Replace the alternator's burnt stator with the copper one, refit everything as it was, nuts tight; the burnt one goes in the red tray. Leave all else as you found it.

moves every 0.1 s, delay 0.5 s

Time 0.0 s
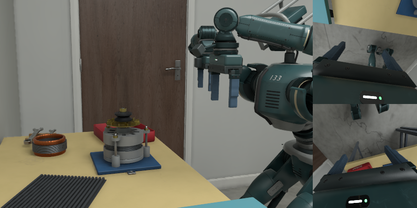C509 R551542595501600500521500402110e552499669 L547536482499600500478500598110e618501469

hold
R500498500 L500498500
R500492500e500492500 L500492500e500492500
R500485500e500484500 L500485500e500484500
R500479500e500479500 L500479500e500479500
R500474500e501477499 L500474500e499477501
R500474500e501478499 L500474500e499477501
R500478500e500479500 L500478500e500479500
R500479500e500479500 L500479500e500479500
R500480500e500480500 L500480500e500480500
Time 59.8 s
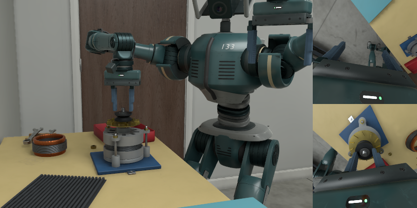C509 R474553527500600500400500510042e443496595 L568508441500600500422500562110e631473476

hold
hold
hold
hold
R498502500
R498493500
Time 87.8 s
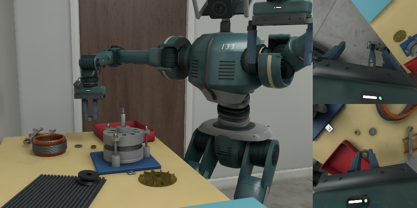C509 R435574581501600500400501509023e453511654 L568508441500600500422500562110e631473476

R500514500
R500508500
hold
hold
hold
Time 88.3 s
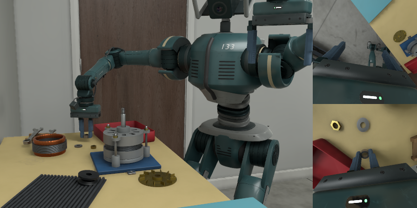C509 R432592586500600500400500509023e453512653 L568508441500600500422500562110e631473476

R500500500
hold
hold
hold
R500500500500500500514
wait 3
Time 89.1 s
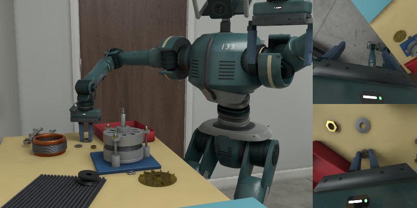C509 R431594586500600500400500509023e452513653 L568508441500600500422500562110e631473476

R500497500
R501489500500502500500
R500481500499510500500
R495477502499526500500
R489478504500539500500
R483483506500543499500
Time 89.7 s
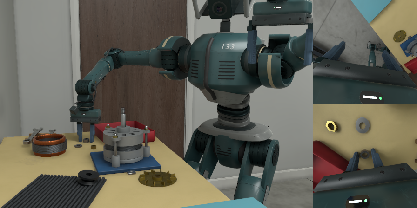C509 R431594586500600500400500509037e453513653 L568508441500600500422500562110e631473476

R478487507500544499500
R475489509500545500500
R474490509500544500500
R473490509500544500500
R474491509500544500500
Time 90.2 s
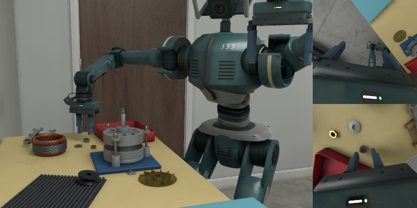C509 R427584588500600500417500556037e454512656 L568508441500600500422500562110e631473476

R473490509500545500500
R473490509500544500500
R473490509500544500500
R474491509500544500500
R474490509500544500500
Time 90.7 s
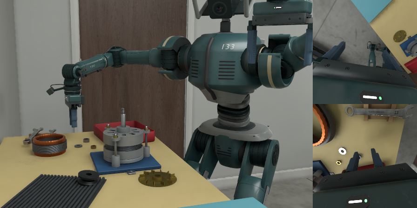C509 R415578592500600500478500598037e454511655 L568508441500600500422500562110e631473476

R476492509500544500500
R478497507500544500500
R483503506500542500500e495498491
R490509503500537500500e496498495
R495511501500527500500e498500498
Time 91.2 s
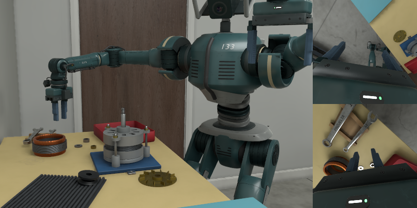C509 R400573597500600500557500582037e451511651 L568508441500600500422500562110e631473476

R498507501500514500500e499502500
hold
hold
hold
R500508500500499500492
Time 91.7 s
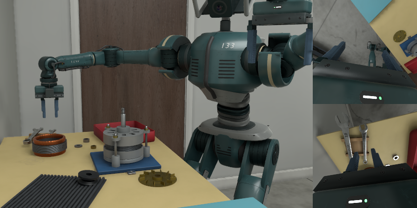C509 R391575600500600500598500517037e449511647 L568508441500600500422500562110e632472476

R500518500500500500500
R500526500
R500529500
R500525500
R500518500
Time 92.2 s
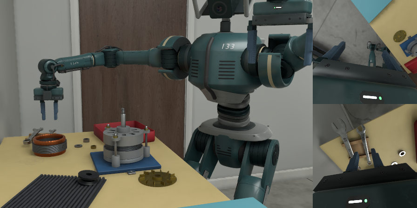C509 R391575600500600500599500514037e449512647 L568508441500600500422500562110e631472476

R500513500
R500511500
R500507500
R500503500
hold
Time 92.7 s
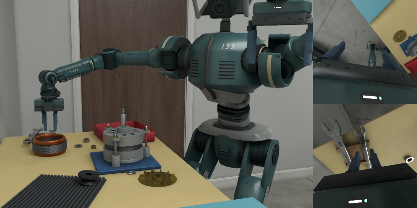C509 R391588600500600500599500514029e448514645 L568508441500600500422500562110e631472476

hold
R500500500500500500471
hold
hold
hold
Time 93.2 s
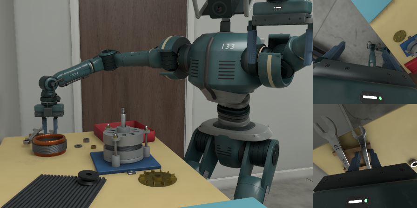C509 R391592600500600500599500514029e448514644 L568508441500600500422500562110e631472476

hold
hold
hold
hold
R500488500500495500500
R501476499500487500500
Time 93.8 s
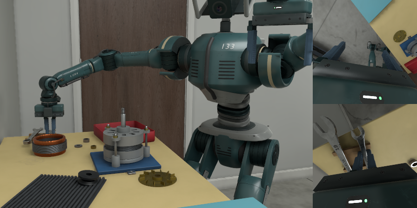C509 R391592600500600500599500514013e448514644 L568508441500600500422500562110e631472476

R502467497500474500500
R504464494500462500500
R507465488500455500500
R511471483500454501500
R514479478501455501500
R517484473501456500500e496495493 Le500501500
R520489467500455500500e494495489
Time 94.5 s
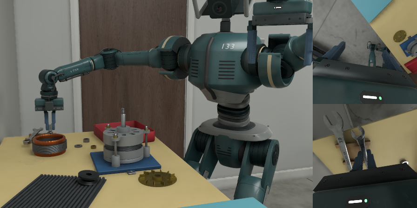C509 R392582600500600500592500540013e449512647 L568508441500600500422500562110e631472476

R523493463500455500500e494497487
R525497461500455500500e493499484
R525496460500454500500e492498481
R525496460500454500500
R525496460500455500500
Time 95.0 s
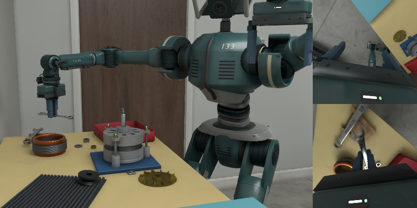C509 R399569588500600500531500595013e447510644 L568508441500600500422500562110e631473476

R525497460500454500500
R524496460500455500500
R525496460500455500500
R525496460500455500500e495495468
R525496461500455500500
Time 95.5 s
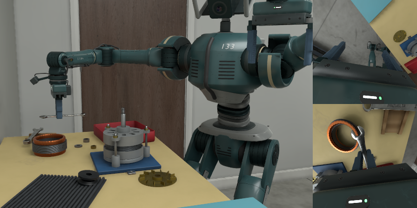C509 R412567567500600500448500586013e443509634 L568508441500600500422500562110e631473476

R524496461500455500500
R525497460500454500500
R525496460500454500500
R524496461500455500500
R525496461500455500500
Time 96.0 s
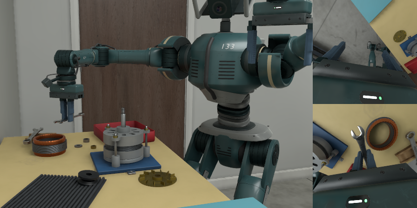C509 R425565545500600500402500518013e440508617 L568508441500600500422500562110e631473476

R525496460500454500500e508495461
R524496461499454500500
R520499467499459501500
R517504473500462500500
R511512483500469500500
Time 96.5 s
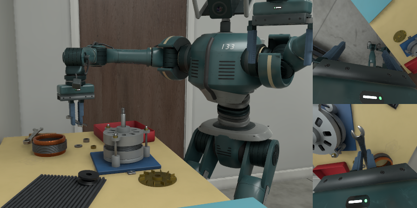C509 R440563522500600501427501432013e441508597 L568508441500600500422500562110e631473476

R505517492500476500500
R503516498499487500500
R504512501499496500500
hold
hold
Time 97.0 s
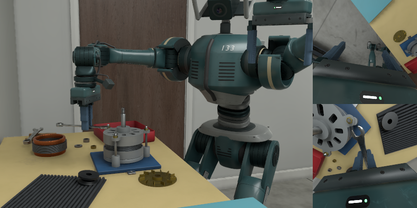C509 R450564506501600500487501401013e446508580 L568507441500600500422500562110e631473476

hold
R501500500
R502500500500502500500
R503500501
R503500501
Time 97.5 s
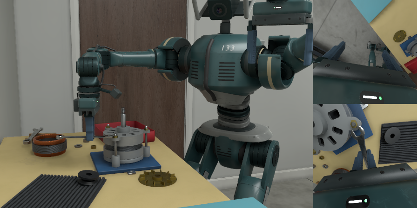C509 R452570505500600500504500400013e446511580 L568508441500600500422500562110e631473476

R503500501
R504500500
R505499501
R505499501
R505499501
R505500501
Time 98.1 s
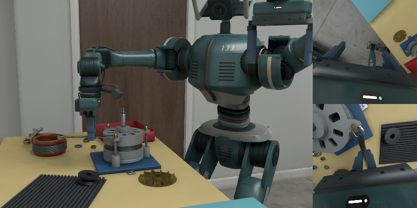C509 R453570506500600500502500400013e445511581 L568508441500600500422500562110e631473476

R503500501
hold
hold
R502500498500496500500
R502500495500490500500
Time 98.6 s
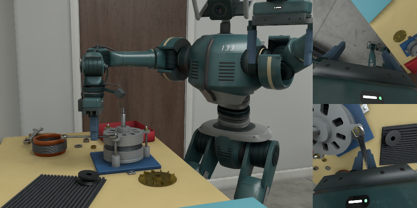C509 R455570506500600500502500400013e445511581 L568508441500600500422500562110e631473476

R502500493501486500500
R503499491500483500500
R504498489499480500500
R505498489499480500500
R505498489499480500500
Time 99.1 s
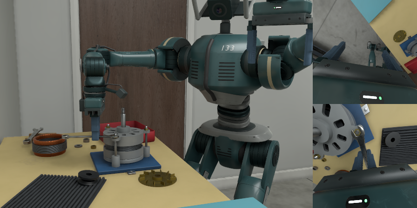C509 R456570506500600500508500400014e446511580 L567508441500600500422500562110e631473476

R506498490499481500500
R507498491499481500500
R507498491499481500500
R507498492500482500500
R507499494500483499500
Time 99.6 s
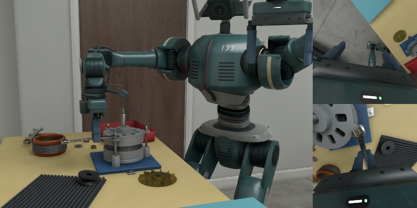C509 R457570502500600501538501407014e448511575 L567508441500600500422500562110e631473476

R505499496500490499500
hold
hold
hold
R498499495500501500500
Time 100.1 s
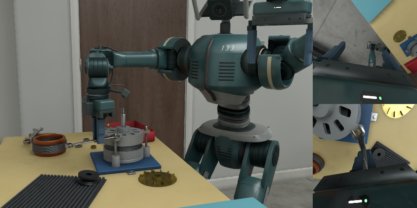C509 R460570497500600500566500425013e450511572 L568508440500600500422500562110e631473476

R494497491500502500500
R495489492500502500500
R497478496500502500500
R499464499500503500500
R501454501500507500500
R504454505500521500500
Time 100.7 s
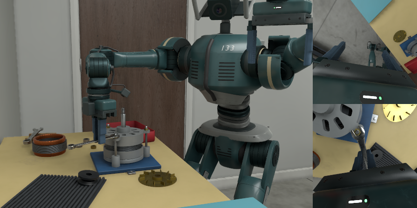C509 R459570496500600500568500426013e451511570 L568507441500600500422500562110e631473476

R508461510500536500500
R513473519500543499500
R520482527500545499500e491486520
R525493535500545500500
R529499539500545500500
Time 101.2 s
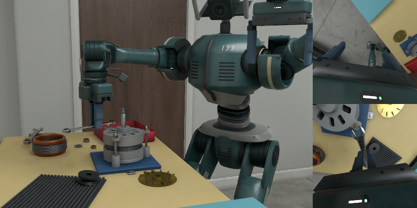C509 R458553494500600500560500420013e452502569 L568508441500600500422500562110e631473476

R531502541500546499500
R532502542500546499500
R532502542500546499500
R532502542500545499500e496491522
R532503542500546499500
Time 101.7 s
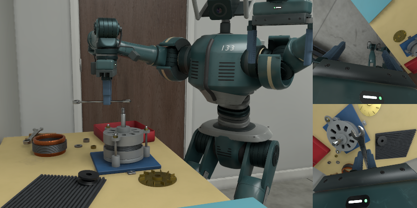C509 R468542508499600500485500401013e447497581 L568508441500600500422500562110e631473476

R532503542500545499500
R530504540501545499500
R528507536500545499500
R522517529500544499500e500495508
R515527520500542499500e499500503
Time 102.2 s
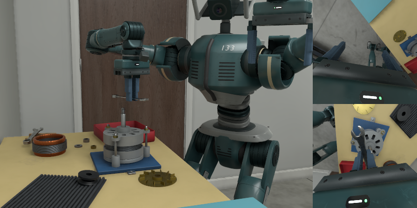C509 R485543530499600499416499446013e444493594 L568508441500600500422500562110e631473476

R508538510500531499500e498511496
R503544503500519499500e497519492
R501539501500509499500
R500529500
R499520498
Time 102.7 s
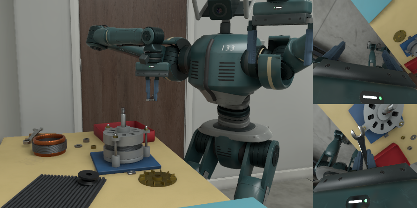C509 R499549549499600499403499525013e443491599 L568508441500600500422500562110e631473476

R499512496
R499505497
hold
R500500500
hold
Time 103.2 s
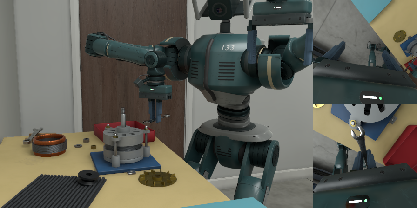C509 R501568550500600500413500549013e442500595 L568508441500600500422500562110e631473476

hold
R501499499
hold
R501500498
R500500497500501500500
R499500496
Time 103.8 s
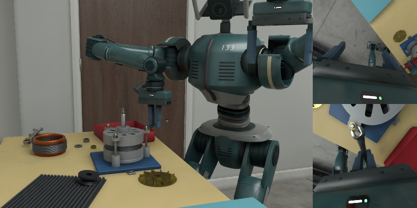C509 R500570549500600499413501549013e442501595 L568508441500600500422500562110e631473476

R498499496
R498500496
R498500495
R498500495
R499500495
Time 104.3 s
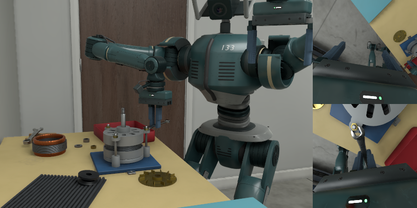C509 R500570548500600500413500549013e442500594 L568508441500600500422500562110e631473476

R499500497
hold
hold
R497499500500495501500
R495499501500490501500
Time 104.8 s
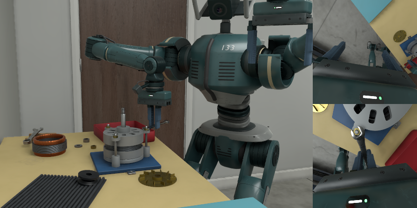C509 R500570546500600500413500549013e442501592 L568508441500600500422500562110e631473476

R493500501500486500500
R492500501499484500500
R490499501499481501500
R489499501500480501500e499497509
R489499500500480501500e498497510
R489499499499481501500e499499509
